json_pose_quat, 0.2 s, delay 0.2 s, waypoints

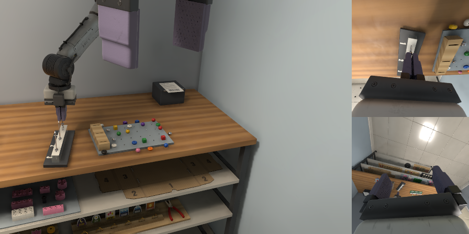R 632 -125 528, 0 0 -100, 0 -100 0, 94. L -60 205 91, 0 0 -100, 67 74 0, 2. Base. Camera 855 -385 610, -54 73 -43, 78 62 8
{"right": {"position": [0.632, -0.125, 0.528], "rotation": [0.000, 1.000, 0.000, 0.000], "gripper": 0.094}, "left": {"position": [-0.060, 0.205, 0.091], "rotation": [0.001, -0.362, -0.932, 0.001], "gripper": 0.002}, "base": [0.000, 0.000, 0.000]}

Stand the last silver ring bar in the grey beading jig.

{"left": {"position": [-0.059, 0.205, 0.087], "rotation": [-0.004, -0.362, -0.932, 0.000], "gripper": 0.000}}
